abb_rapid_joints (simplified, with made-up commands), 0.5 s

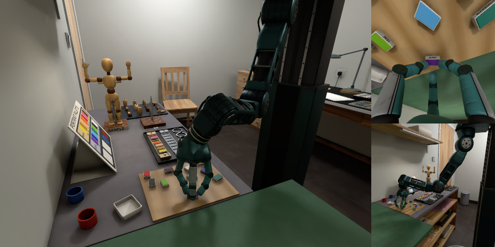R joints -22 24 84 -34 -95 -94, 540 135 834, 14 18 -97, -40 91 11, 24, tips 0 -21 153, 19 11 153, -16 9 152. Torso joints 685. Base. Camera 795 501 1215, -50 -78 -37, -84 54 -1
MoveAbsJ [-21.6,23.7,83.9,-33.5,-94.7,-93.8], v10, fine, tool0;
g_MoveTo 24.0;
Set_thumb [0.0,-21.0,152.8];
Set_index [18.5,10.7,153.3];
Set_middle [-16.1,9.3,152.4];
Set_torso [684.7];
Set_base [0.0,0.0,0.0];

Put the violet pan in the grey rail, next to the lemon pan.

MoveAbsJ [-21.6,23.9,85.0,-33.6,-95.9,-94.5], v10, fine, tool0;
g_MoveTo 2.8;
Set_thumb [0.0,-14.0,148.8];
Set_index [6.5,3.7,147.3];
Set_middle [-7.1,4.3,147.4];
